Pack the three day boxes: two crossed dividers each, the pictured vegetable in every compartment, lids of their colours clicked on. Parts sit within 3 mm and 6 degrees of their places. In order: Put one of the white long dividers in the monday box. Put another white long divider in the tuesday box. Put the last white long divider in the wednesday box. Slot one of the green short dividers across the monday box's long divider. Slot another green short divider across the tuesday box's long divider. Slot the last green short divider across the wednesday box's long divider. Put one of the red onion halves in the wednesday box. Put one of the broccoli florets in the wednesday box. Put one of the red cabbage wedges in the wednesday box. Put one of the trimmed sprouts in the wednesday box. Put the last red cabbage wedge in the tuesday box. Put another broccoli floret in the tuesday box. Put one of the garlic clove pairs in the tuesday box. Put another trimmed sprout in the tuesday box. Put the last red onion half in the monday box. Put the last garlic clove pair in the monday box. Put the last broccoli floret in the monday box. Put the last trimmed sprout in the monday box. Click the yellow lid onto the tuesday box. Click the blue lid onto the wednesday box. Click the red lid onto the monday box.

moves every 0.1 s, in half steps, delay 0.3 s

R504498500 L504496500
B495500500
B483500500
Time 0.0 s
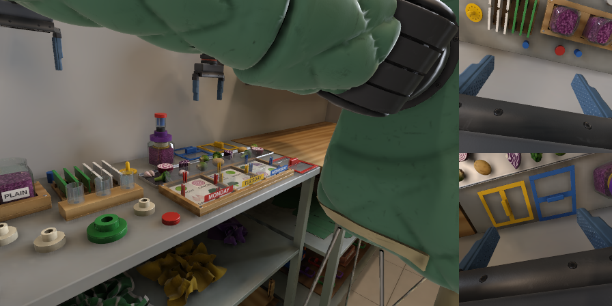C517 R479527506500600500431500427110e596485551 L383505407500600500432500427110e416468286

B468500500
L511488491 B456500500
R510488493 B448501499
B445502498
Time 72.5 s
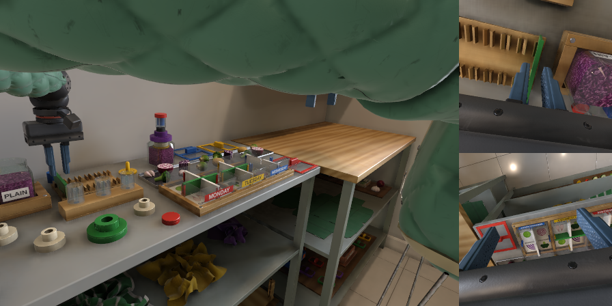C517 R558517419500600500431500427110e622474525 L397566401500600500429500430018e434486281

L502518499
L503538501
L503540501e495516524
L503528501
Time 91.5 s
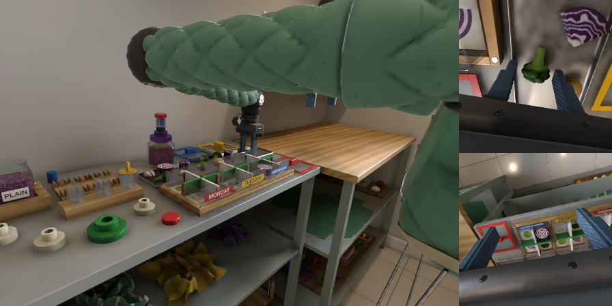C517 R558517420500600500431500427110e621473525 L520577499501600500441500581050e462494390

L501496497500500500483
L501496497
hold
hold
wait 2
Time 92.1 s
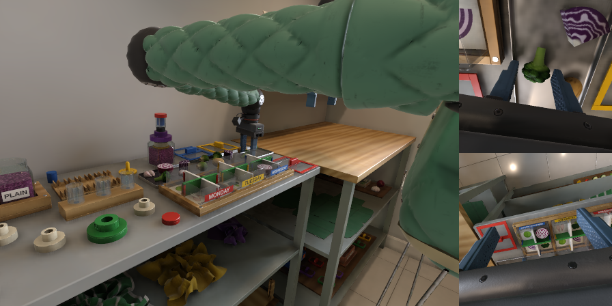C517 R558517420500600500431500427110e621473525 L520577500501600500441500581038e462494390

L499486498e505498507
L499466498e506482508
L501442493500498500500e500478500
L502422484500494500500e494468492
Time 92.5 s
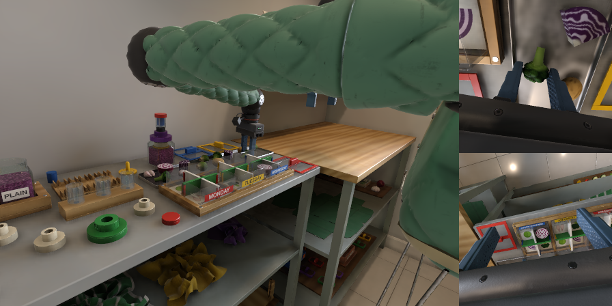C517 R558517420500600500431500427110e621473525 L520577499501600500441501581036e462494390

L499426463500490500500
L499440439500490500500
L497462418500490500500
L498484411500490500500
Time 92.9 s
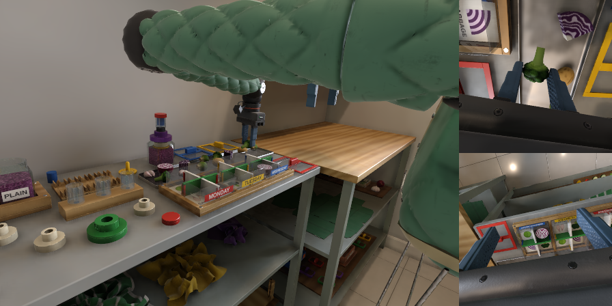C517 R558517420500600500431500427110e621473525 L520564498500600500439500579036e461487389

L498496407500488500500e468498446
L500500406498488501500e466500443
L501506417498490501500e472508451
L500516435499492498500e479514461
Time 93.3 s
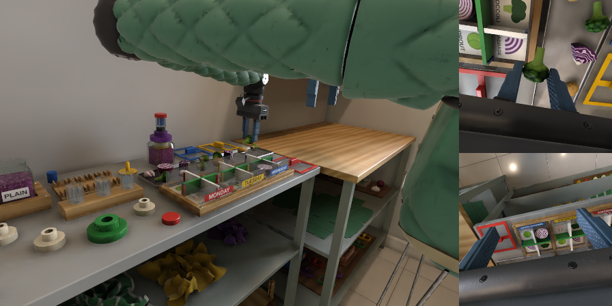C517 R558517419500600500431500427110e621473525 L520558480500600501432500574036e453482377

L499540457e489528481
L498560481e497540497
L500566496
L501552497
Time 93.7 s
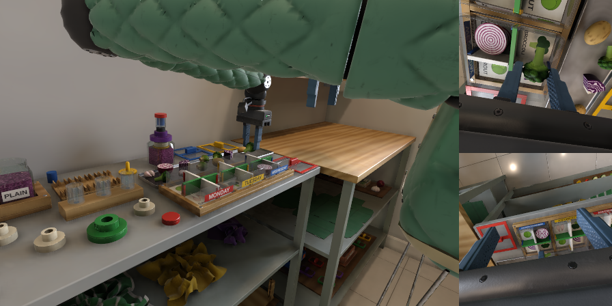C517 R558517419500600500431500427110e622473525 L519561464500600500427500569036e446481366

L501526497
hold
hold
L501496497
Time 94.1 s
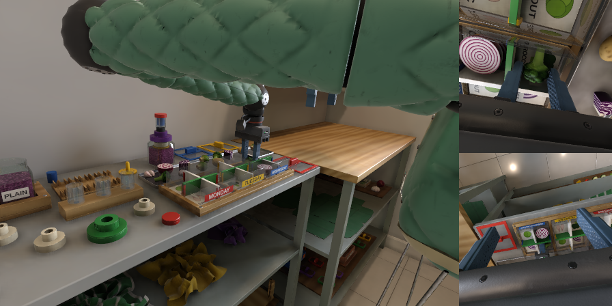C517 R558517420500600500431500427110e622473525 L519574464501600500427501569036e446488365

hold
hold
L499498498500500500504
hold
hold
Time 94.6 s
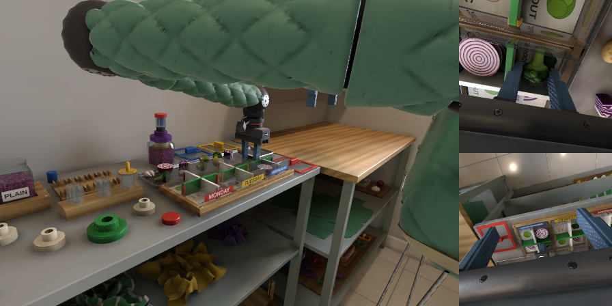C517 R558517419500600500431500427110e622473525 L519575463500600500427500569036e446489366

hold
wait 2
L501484497
L501468497
L501456497
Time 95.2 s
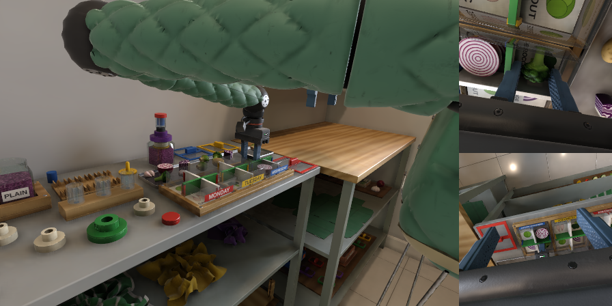C517 R558517420500600500431500427110e622473525 L519575464500600500427500569040e446489366

L499450498500496500500e503476503
L497456503500482500500
L495468509501468502500
L491478515500462500500
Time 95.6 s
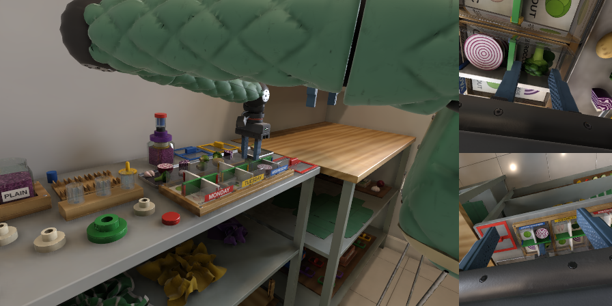C517 R558517420500600500431500427110e622473525 L519569464500600500427500569040e446487365

L488486518500462500500
L487490521500462500500
L487492521500460500500
L489494520500460500500e506502515
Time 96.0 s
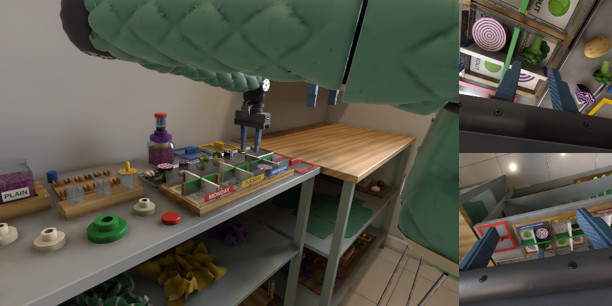C517 R558517420500600500431500427110e622474525 L519563465500600500417500556040e446482365

L489494520501462502500
L489496520501462502500
L489498520500462500500
L487496521502462499500
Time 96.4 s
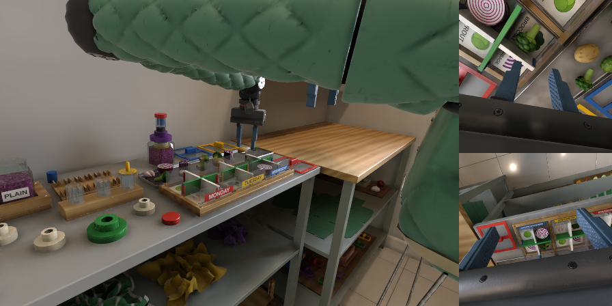C517 R558517420500600500431500427110e622473525 L515561471501600499403501525040e447482368

L487496521502462499500
L489498520500460500500e511502519
L489498520501460502500e511502519
L490496522501462502500e511506519
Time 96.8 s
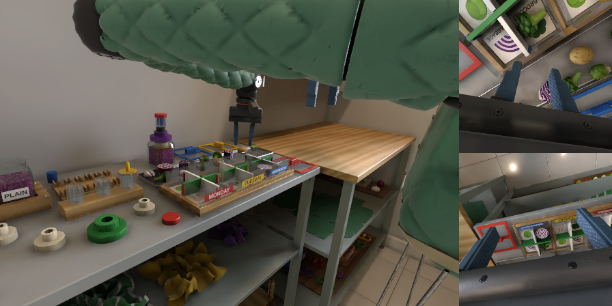C517 R558517420500600500431500427110e622473525 L513561476500600500400500496040e449482370

L487496521500462500500
L487498521500462500500
L487500521503462501500
L489500520503462501500
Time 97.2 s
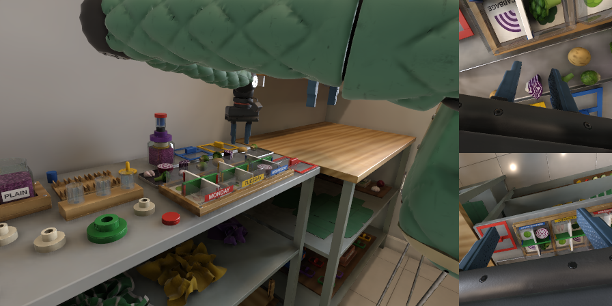C517 R558517420500600500431500427110e622473525 L510561481500600500406500467040e450481373

L487500521500460500500
L489502520500460500500e511510519
L489504520500462500500e513508520
L488506518500462500500e511510519
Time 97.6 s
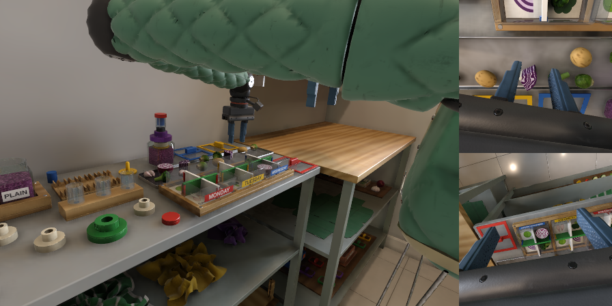C517 R558517420500600500431500427110e621473525 L508561486500600500417500444040e452482375

L488508518500460500500
L490506517503462501500
L494520511501462502500
L493516510500466500500
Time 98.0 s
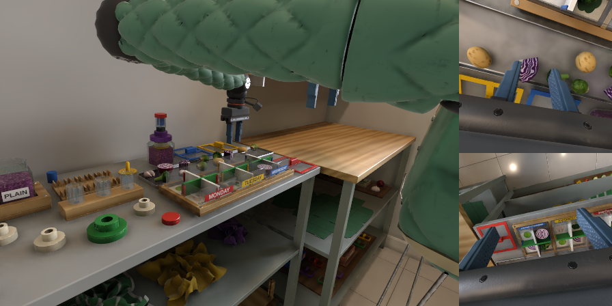C517 R558518419500600500431500427110e622474525 L505563491500600499437500422040e454483378

L496516506500472500500
L498510501
L501502497503496501500
L500496496
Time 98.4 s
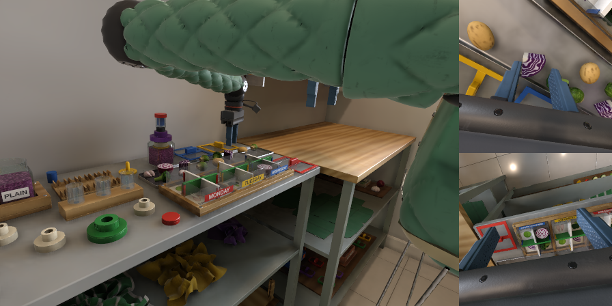C517 R558517420500600500431500427110e621473525 L503566495500600499462499407040e455485381

L500496496500500500500
L501498497500500500508
L501508497
L500518496
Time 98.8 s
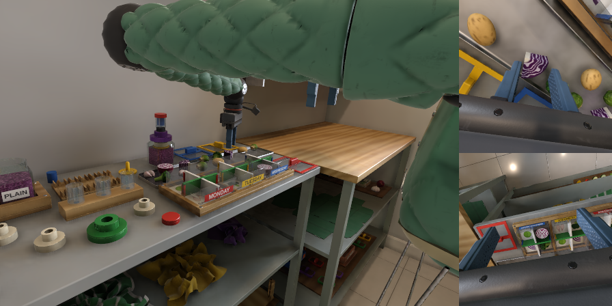C517 R558517420500600500431500427110e621473525 L503568495500600500471500404040e455486381

L500520496500498500500
L501516497
L501516497500500500500
L501516497
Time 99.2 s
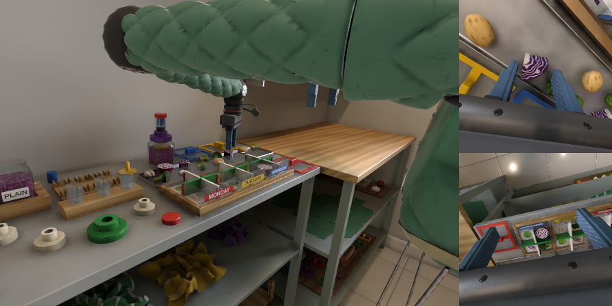C517 R558517420500600500431500427110e621473525 L503571495500600500471500404048e455488381

L501510497
hold
hold
hold
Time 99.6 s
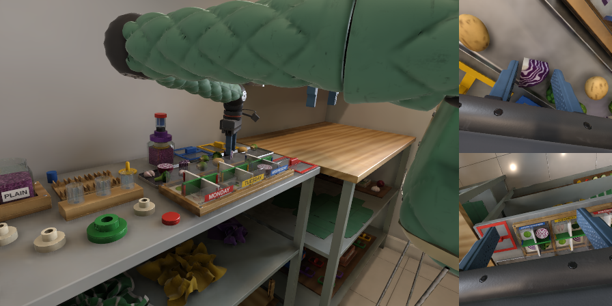C517 R558517420500600500431500427110e621473525 L503575495500600500472500404048e455490381

L500496496500500500486
hold
hold
hold
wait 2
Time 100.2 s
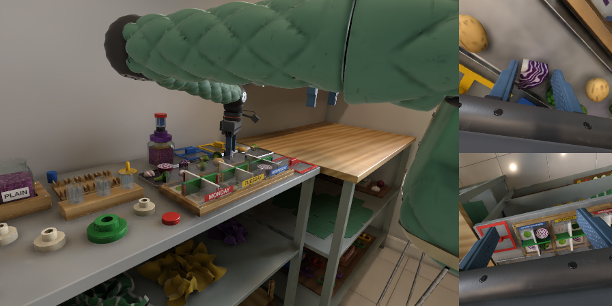C517 R558517420500600500431500427110e621473525 L503575495500600500472500404048e455491381

L501486497
L501464497
L501452497500510500500e502484505
L501456497500524500500e504482505
L502464495500534500500
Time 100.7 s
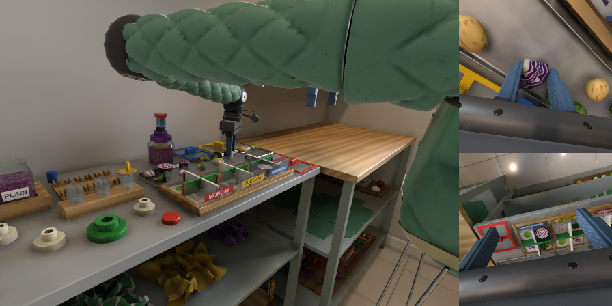C517 R558517420500600500431500427110e621473525 L503575495500600500472500404035e455490381

L504470494500538500500
L502466495502538499500
L507472490500538500500
L510472487500538500500e501496502
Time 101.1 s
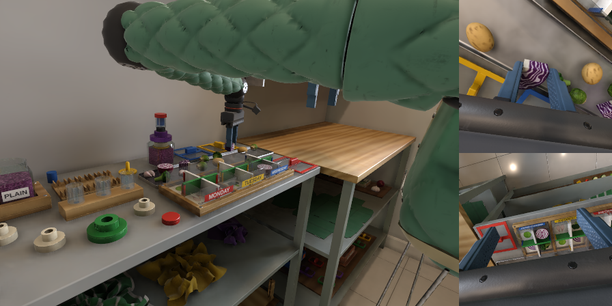C517 R558518419500600500431500427110e621473525 L504567495500600499457499410035e455486381

L513474485500540500500e500496500
L514480483500538500500e499500498
L517486479500538500500e500504500
L517484479500538500500e500500500
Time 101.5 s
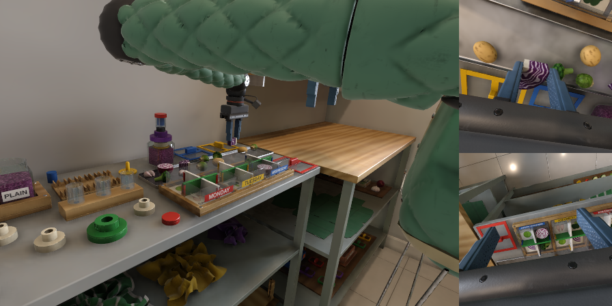C517 R558517420500600500431500427110e621473525 L505560493500600500433500425035e454483379

L517486479499538498500
L519492479499538498500
L519494479500538500500
L519496479500538500500
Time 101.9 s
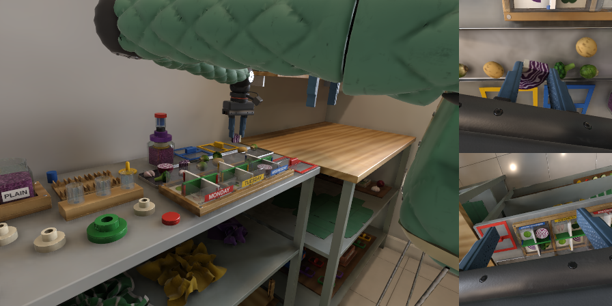C517 R558517420500600500431500427110e621473525 L508557490500600500415500448035e453481378

L519496479500538500500
L520498476500538500500e501504502
L520498476500538500500
L519496479500536500500
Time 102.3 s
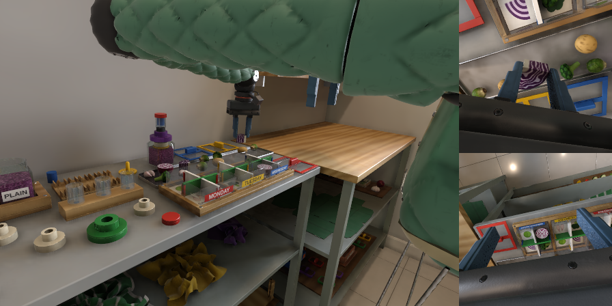C517 R558517420500600500431500427110e621473525 L512556486500600500404500471035e452481376

L521496478500536500500
L521496478500538500500
L518498477499538498500
L518498477499538498500e501508502
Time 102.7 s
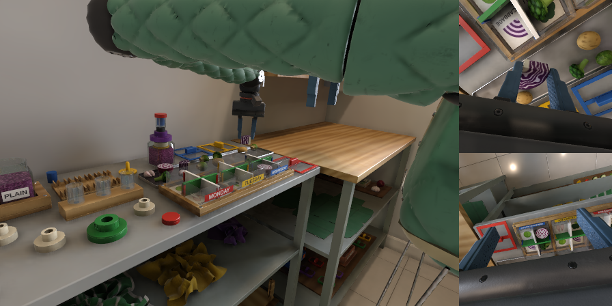C517 R558517420500600500431500427110e621473525 L516556482500600500400500500035e451481375

L520500476500538500500e501506502
L519500479500538500500e501506502
L519502479500538500500
L517506479500538500500
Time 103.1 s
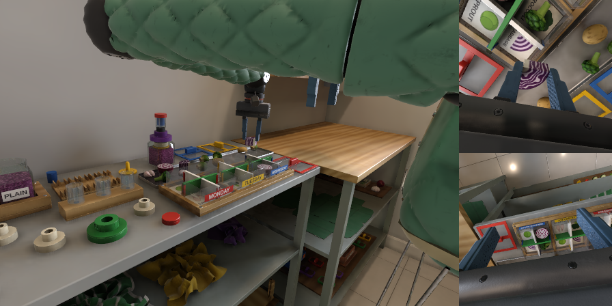C517 R558517420500600500431500427110e621473525 L520556477500600500405501532035e451481374

L515512480500538500500
L511532486500528500500
L506558493e504538509
L501564497500502500500e501542508
